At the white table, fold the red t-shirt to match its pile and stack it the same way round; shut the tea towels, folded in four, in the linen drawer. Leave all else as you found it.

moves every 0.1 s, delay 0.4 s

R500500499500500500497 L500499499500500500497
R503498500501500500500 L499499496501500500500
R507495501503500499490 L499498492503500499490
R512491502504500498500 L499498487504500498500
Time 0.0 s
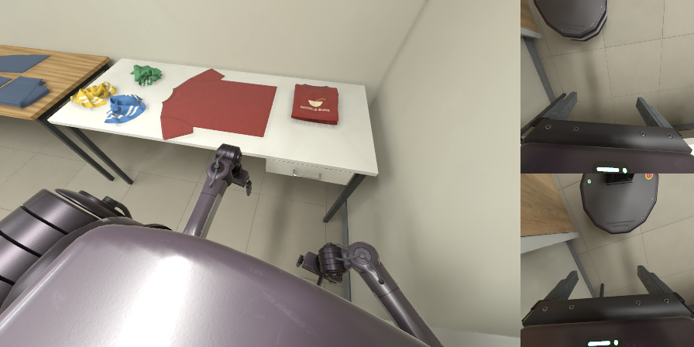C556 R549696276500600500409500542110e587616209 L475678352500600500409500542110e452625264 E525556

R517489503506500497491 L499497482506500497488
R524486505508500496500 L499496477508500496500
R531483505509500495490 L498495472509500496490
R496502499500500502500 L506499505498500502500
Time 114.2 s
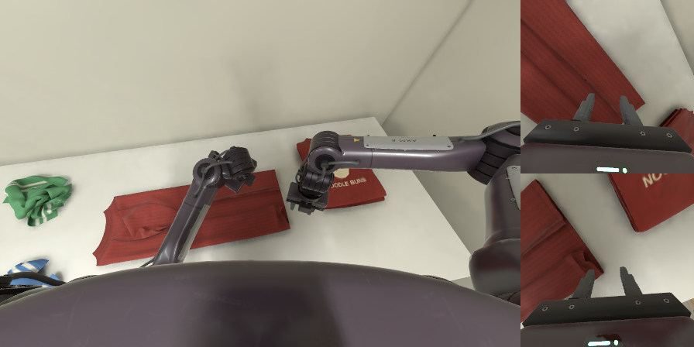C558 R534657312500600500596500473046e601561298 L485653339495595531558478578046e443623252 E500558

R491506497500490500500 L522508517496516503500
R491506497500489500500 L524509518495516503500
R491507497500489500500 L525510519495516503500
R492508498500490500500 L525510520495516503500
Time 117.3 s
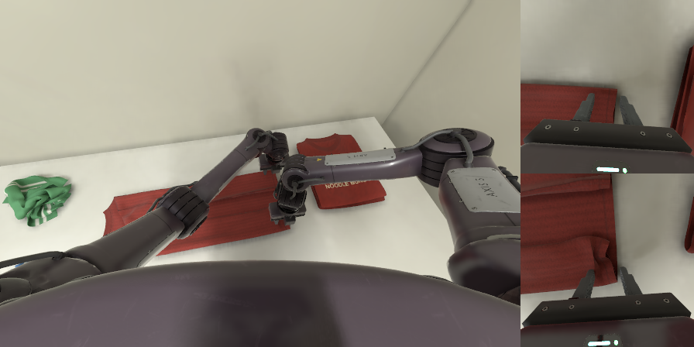C558 R522675309500600500599500517046e587571303 L512674361497599517598500518046e457602289 E500558

R499505499 L499504498
R500503499500500500497 L500502499
R500503499500500500490
R500502499500500500490 L499501499
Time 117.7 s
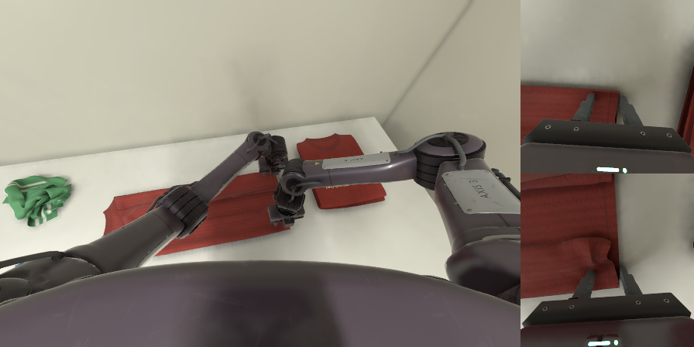C558 R521679309500600500598500517046e586573303 L511678361497599517598500518046e457602289 E500558

R500502499500500499490
R501503499500500499508
hold
R501502499
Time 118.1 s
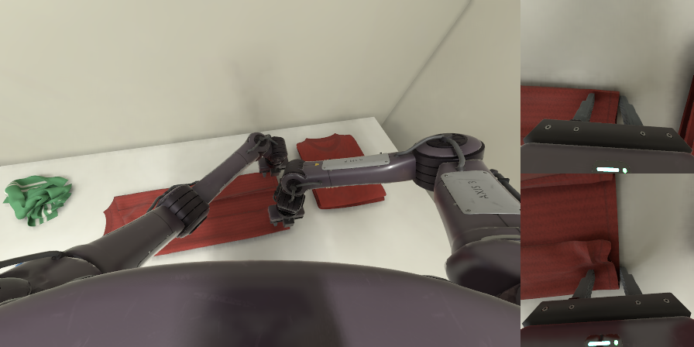C558 R521679309499600500598501517045e586574303 L511679362497598517598500518046e457602290 E500558

hold
hold
hold
R500502499500500499496 L499501498500500500495
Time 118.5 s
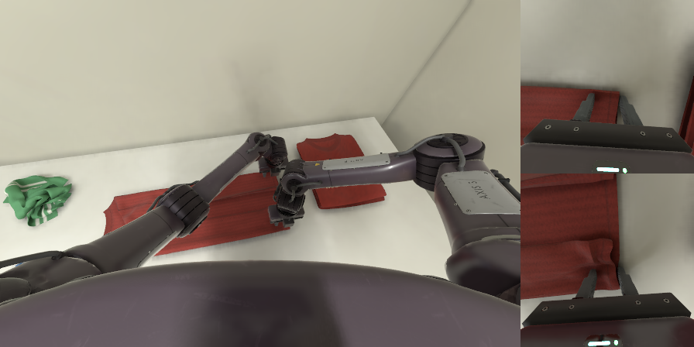C558 R521679309499600500598501517045e586574303 L511679362497598517598500518046e457602290 E500558

hold
R500502499500500499495
hold
L499501498500500499500
hold
R501502499500500499496 L499501499500500499496
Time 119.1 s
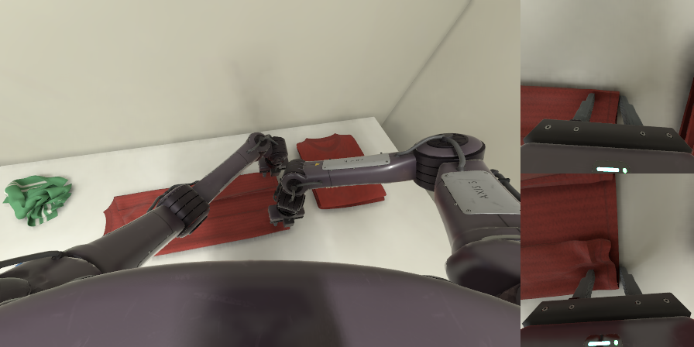C558 R521679309499600500598501517046e586574303 L511679362496598517598501518046e457602290 E500558

R500502499 L498501499
R499502499500500499496 L497501498500500500496
R499502498 L497501498
R499502498501500499496 L497501498500500500496
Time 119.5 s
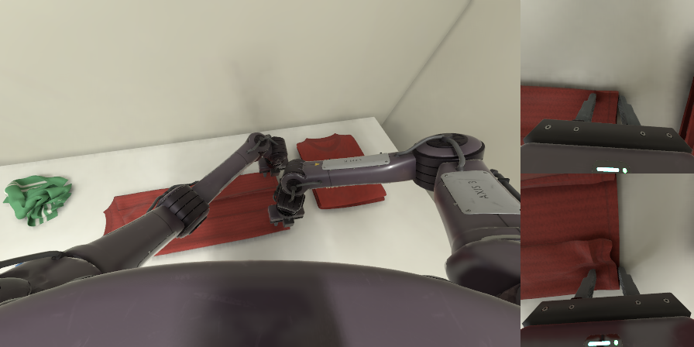C558 R521679309499600500598501518041e586574303 L511679362497598517598500518041e457602290 E500558

L497501498
R499502498500500499496 L497501498500500500496
R498502498 L497501498
R498502498500500499496 L497501498500500499495
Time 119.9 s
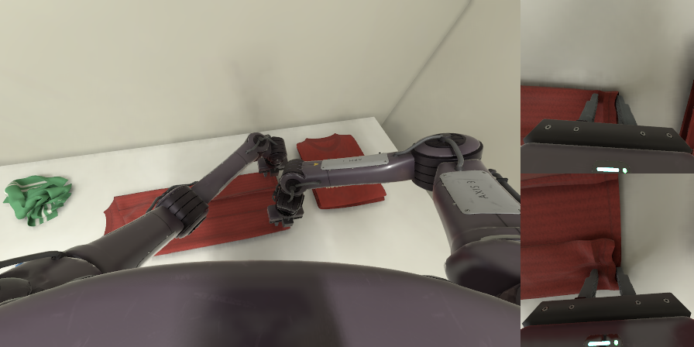C558 R520679309500600500598500518033e585574303 L511679362497598517598500517033e457602290 E500558

L497501498
R498502499500500500495 L497501498500500500496
L497501498
R499502498500501499496 L497501498500500500496
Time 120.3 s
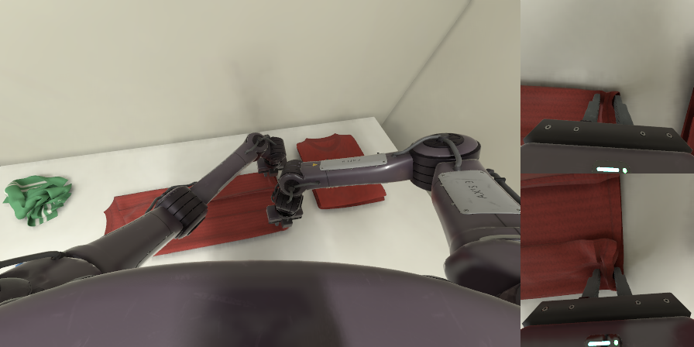C558 R520679309500600500598500518025e584574303 L510679362497598517598500517026e456602289 E500558

R498502498 L496501498
R498502498499500500496 L496501498499500500496
R498502498
R498503498500500499497 L498501498500500500497
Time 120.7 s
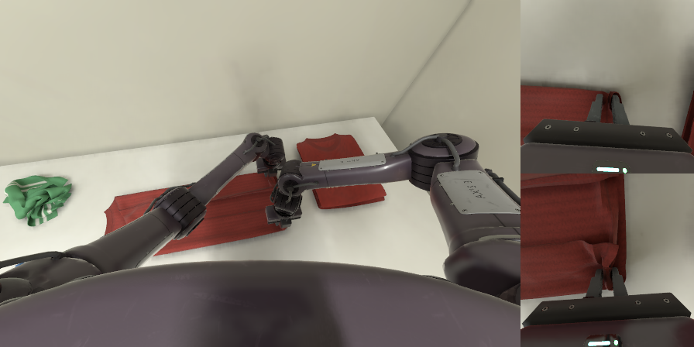C558 R519679309499600501598500518016e584574303 L509679361497598517598500518017e455603289 E500558

L497501498
R497502498500500500500 L496501498
L496501498
R497503498
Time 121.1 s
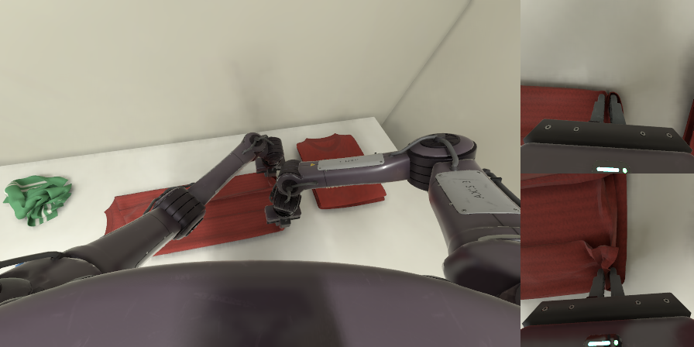C558 R518679308500600500598500517009e583575303 L509679361497599517598500517009e455603289 E500558

R497502498500500500490 L497501498
hold
L497501498
hold
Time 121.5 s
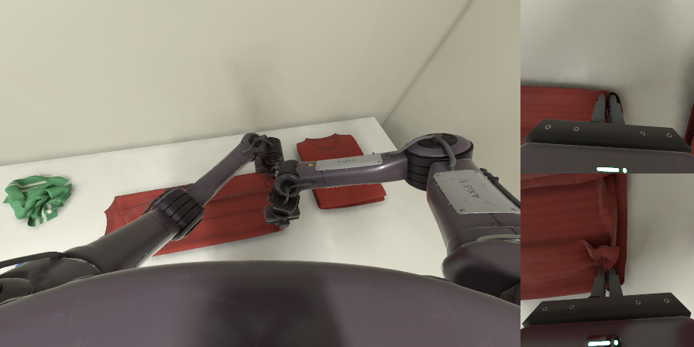C558 R517679308500600500599500517005e582575304 L508679361497598517598500517007e454604289 E500558

hold
hold
R499500498 L498499498
R498497498 L497496498
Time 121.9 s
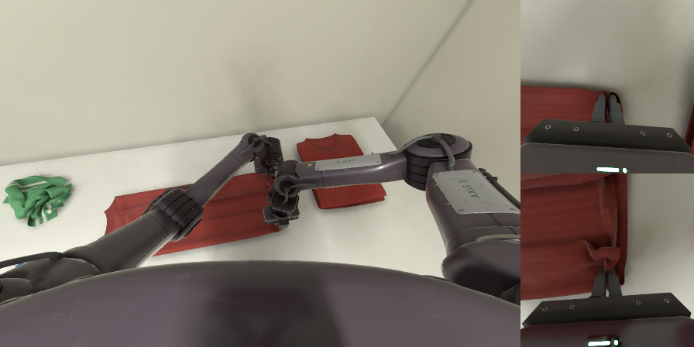C558 R517679308500600501599500517004e582575304 L507679361497598517598500517007e454604288 E500558

R497493498 L497492498
R497489498 L497488498
R497486498 L497485498
R497484499e498491504 L496483498
R498485499e497489505 L497485498
R498488498e498493503 L497488498
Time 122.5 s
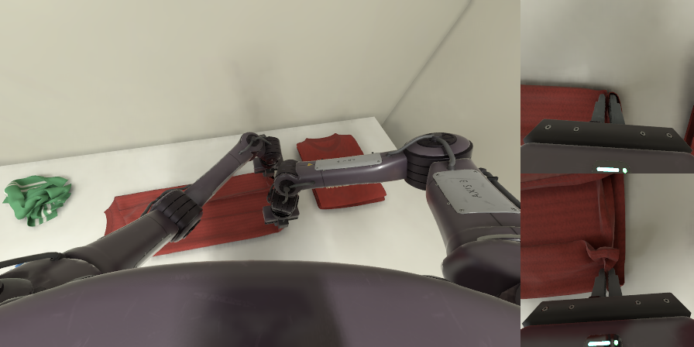C558 R516678308500600500599500517004e582574304 L507677360497599517598500518007e453604288 E500558

R498491499e499497501 L498490498
R498493499 L499493498
R499496499 L499496499
hold
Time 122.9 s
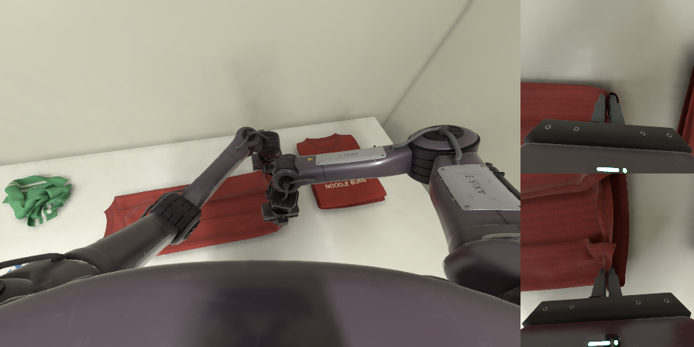C558 R515671308500600500599500517004e582571305 L505671360497598517598500518007e453605287 E500558

hold
hold
hold
hold
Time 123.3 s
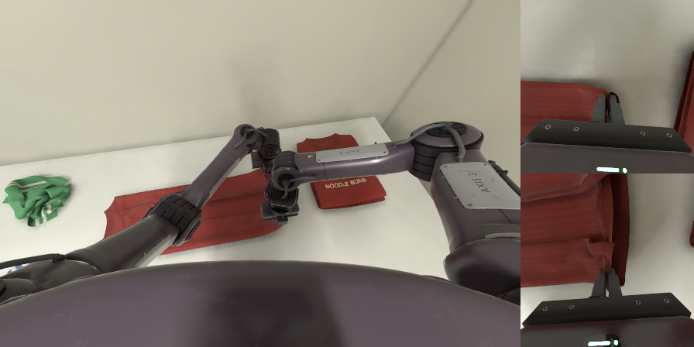C558 R515669307500600500599500517004e582570305 L505668360497598517598500517007e453606286 E500558

R500500499
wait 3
Le502503497
L500499499e504507491
Le504508489
L500499498e503507490
Le503506490
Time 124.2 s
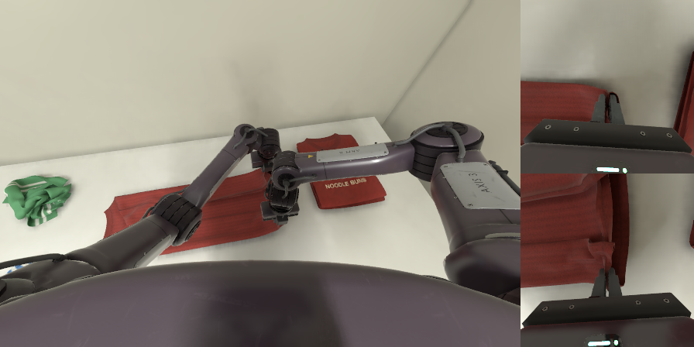C558 R515669307500600500599500517004e582570305 L505668360497599517598500518007e453606286 E500558

Le503505491
Le503504493
Le503504494
R499497498 L499497498
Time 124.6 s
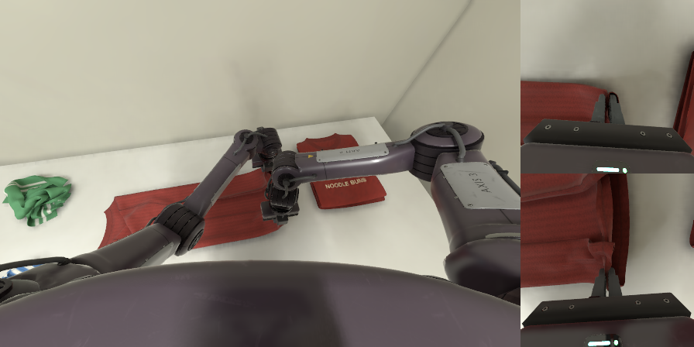C558 R515669307500600500599500517004e582570305 L505668360497599517598500518007e454609281 E500558

R498493498501500500500 L498493498501500500500
R496489499 L495489499
R495485499502500500500 L494485498501500500500
R493481498503500500500 L493481498502500500500
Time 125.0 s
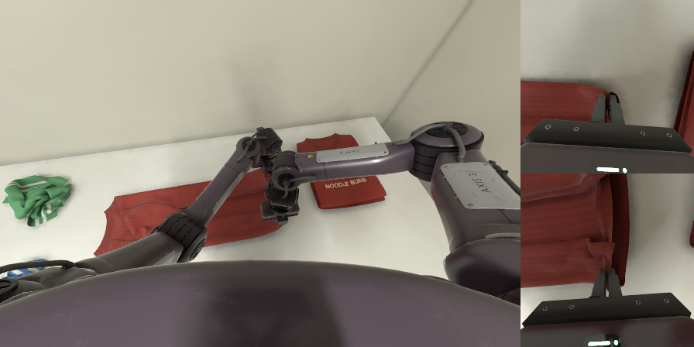C558 R515669308500600500599500517004e582570305 L505668360497599517598500518007e456612277 E500558

R492478497503500500500e494485506 L492477497
R490476497503500500500e490479508 L490475497502500501500
R489476497503500500500e488475509 L489476497502500501500
R488477497503500500500e484475508 L488477497502500501500
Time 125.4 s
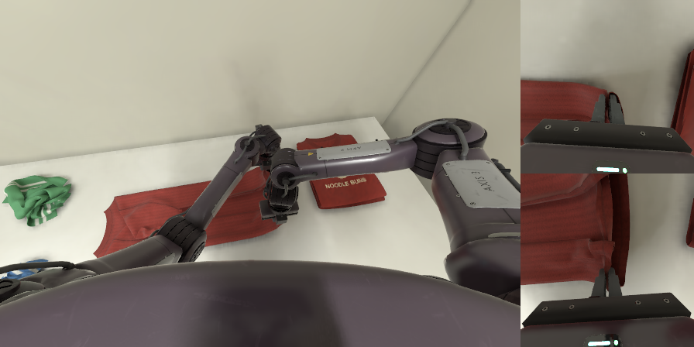C558 R514664307499600502598500517004e582568306 L503663360497598518598500518007e455613275 E500558

R487478497503500500500e483475507 L487478496502500500500
R485478496503500500500e481473507 L485478496503500500500
R485478496502500500500e481473505 L485479496503500501500e498502498
R487480497502500500500e483474503 L486480497502500501500e497501498
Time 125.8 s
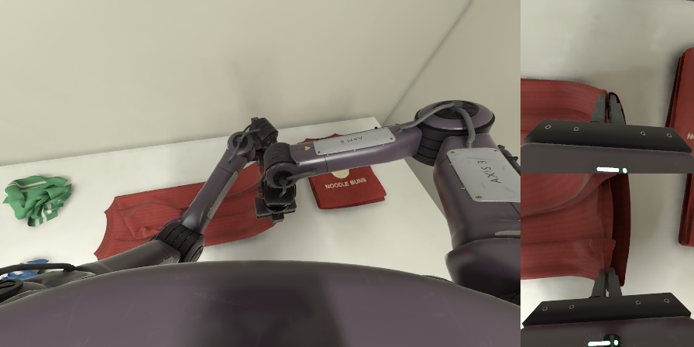C558 R510654307499600507599500517004e578559309 L500653359496598521598500518007e454615273 E500558

R489484497502500501500e487480501 L489484497502500500500
R492488497 L492488497
R494491498501500500500 L495491498501500501500
R497494499 L497494498
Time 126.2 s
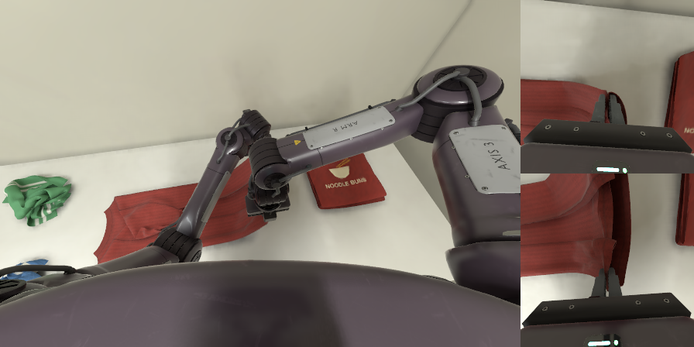C558 R504645306499599511599500517004e570548312 L494644358496597525598500518007e453616270 E500558

R499498499501500500500
L500499499
hold
hold
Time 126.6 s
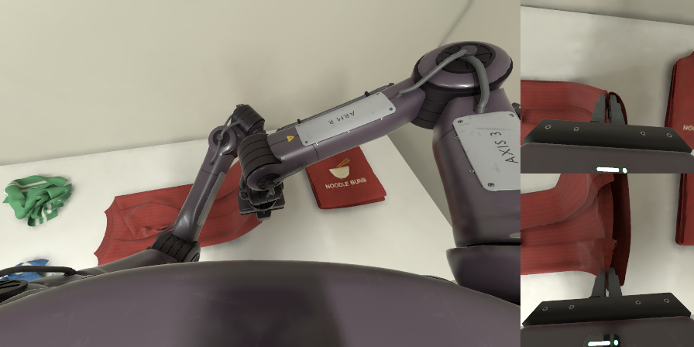C558 R500639305498599513598500517004e566542312 L490639357495596527598500518007e452617269 E500558

R500499499
hold
L501499499
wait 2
R500499499
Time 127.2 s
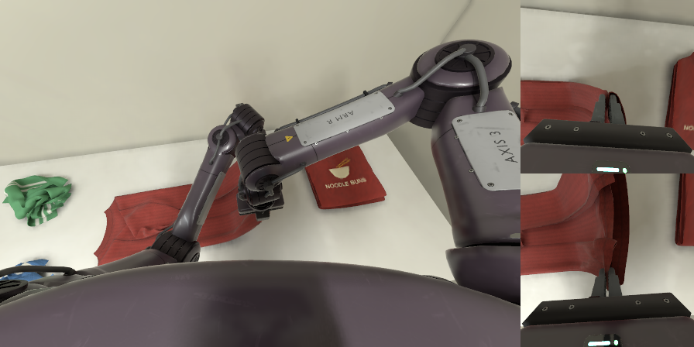C558 R499639305498599514598500517004e566542312 L490638357495596527598500518007e452617269 E500558

B499503500
B498511500
B497521500
B495530500
B493539500
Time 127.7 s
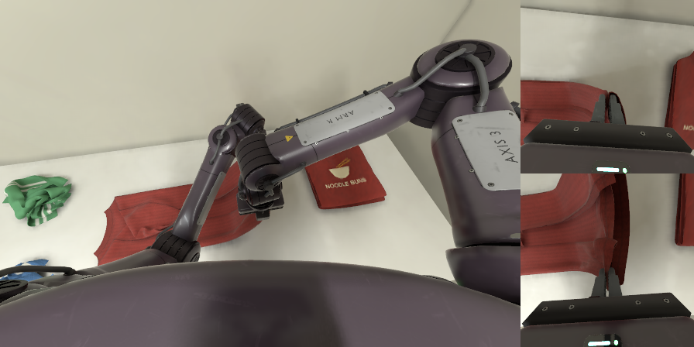C558 R499639305498599514598500517004e566541312 L490638357495596527598500518007e452617269 E500558

R497499498 B491546500
B491552500
L500500499 B490556501
B490560501
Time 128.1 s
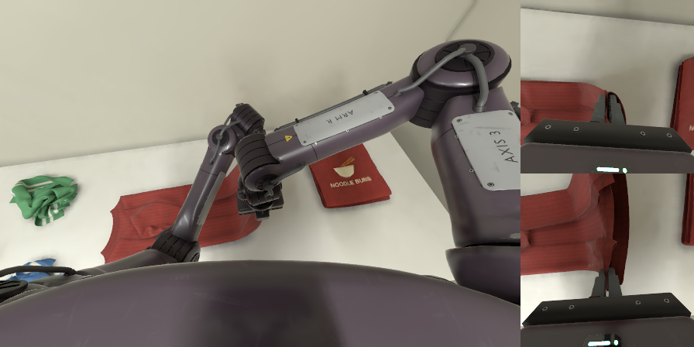C558 R498639305497599514598500517004e563541312 L489638357495596527598501518007e450617268 E500558

B489561500
B489561500
B489560500
B490557500
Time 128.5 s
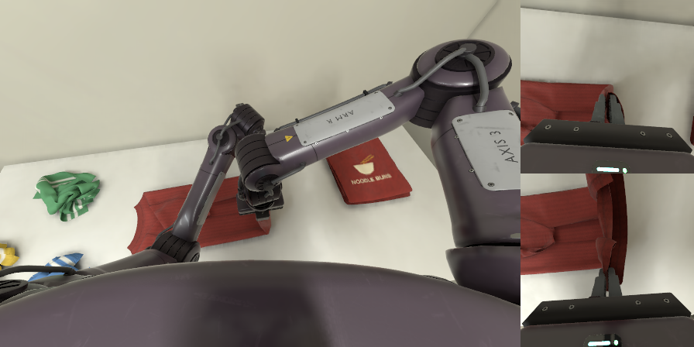C558 R499639305498599514598500517004e565541312 L490638357495596527598500518007e452617269 E500558

B491552500
B492546500
B493539500
B495531500
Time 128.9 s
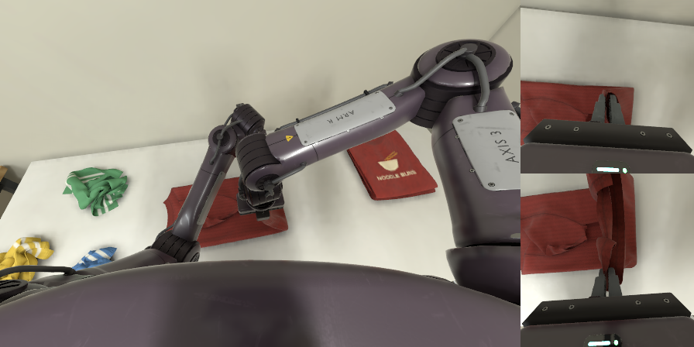C558 R500639305498599514598500517004e566541312 L490638357495596527598500518007e452617269 E500558

B496522500
B498513500
hold
hold
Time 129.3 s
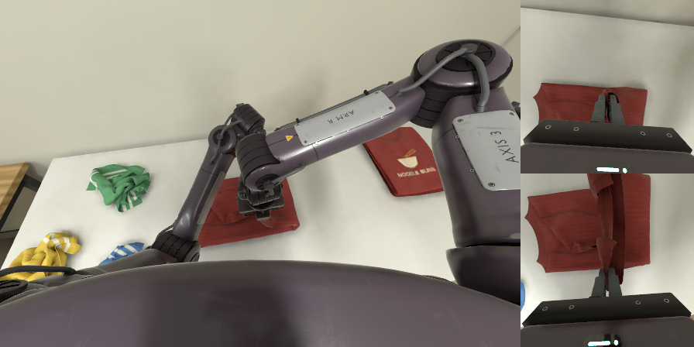C558 R500639305498599514598499517004e567541312 L490638357495596527598500518007e453617269 E500558

hold
hold
hold
hold
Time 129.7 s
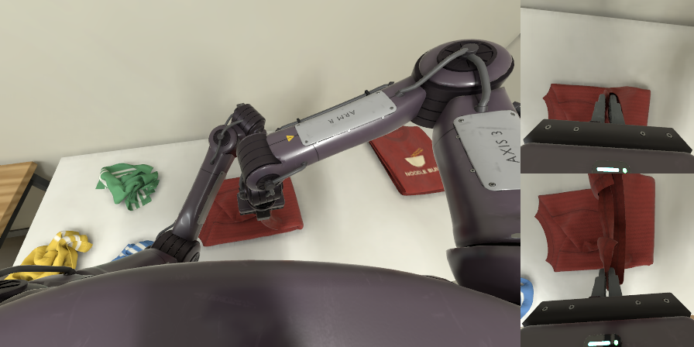C558 R500639305498599514598500517004e567541313 L491638357495596527598500518007e453617269 E500558

hold
L500499499
hold
hold
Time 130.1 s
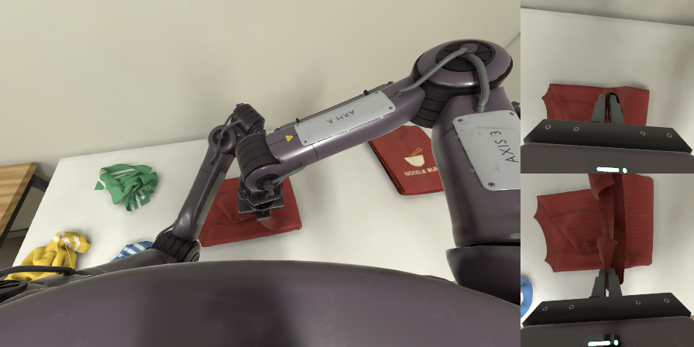C558 R499639305498599514598500517004e565541312 L490638357495596527598500518007e452617269 E500558

hold
hold
hold
hold
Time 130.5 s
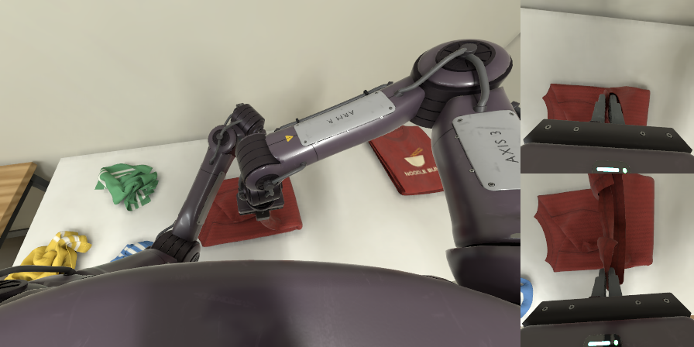C558 R500639305498599514598500517004e566541312 L490638357495596527598500518007e452617269 E500558

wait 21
B500502500
B498512500
B495525500
B494534500
B494532500
B496520501
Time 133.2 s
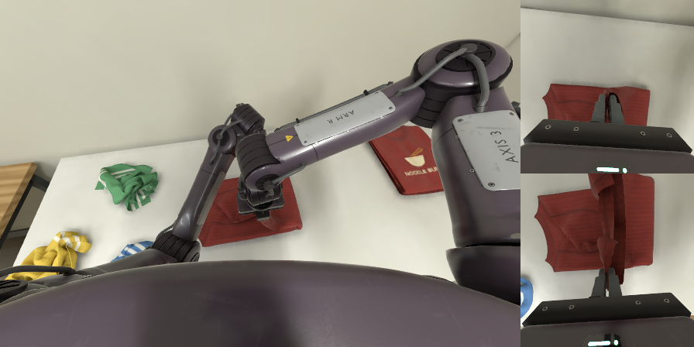C558 R499639305497599514598500517004e565541312 L489638357495596527598500518007e452617269 E500558

hold
hold
hold
hold
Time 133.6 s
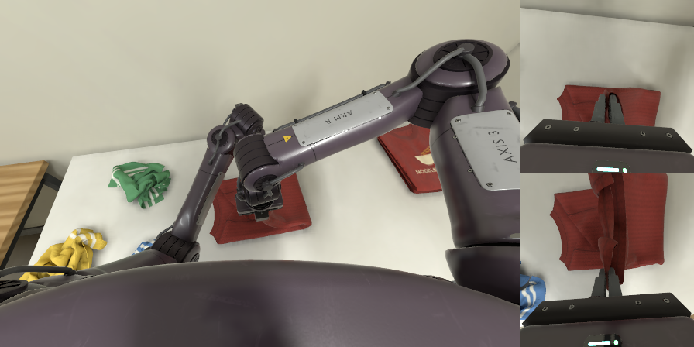C558 R500639305498599514598499517004e568541313 L490638357496596527598499518007e455617269 E500558

hold
hold
hold
hold
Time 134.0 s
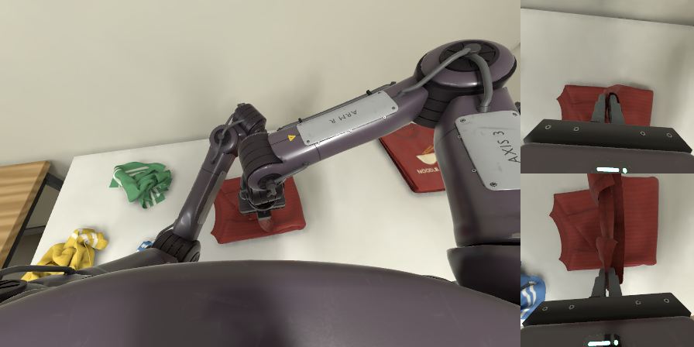C558 R499639305497599514598501517004e565541312 L490638357494596527598501518007e450617269 E500558

hold
hold
hold
hold
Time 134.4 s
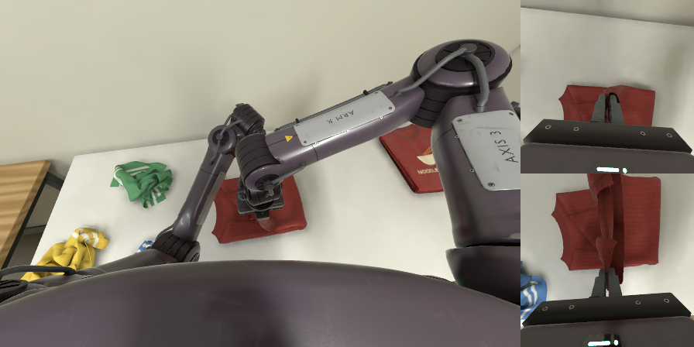C558 R500639305498599514598500517004e566541312 L490638357495596527598500518007e453617269 E500558

hold
Le506498502
R499501499 L498501499
R496503498 L497503498500500499500
